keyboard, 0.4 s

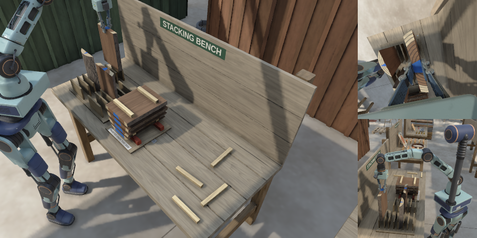R -432 779 1610, 0 100 0, 75 0 66, 23. Base. Camera 1144, 1 69 72, 100 -1 0

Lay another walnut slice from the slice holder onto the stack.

> d40 r18 s53 k1 e19 j3 x23
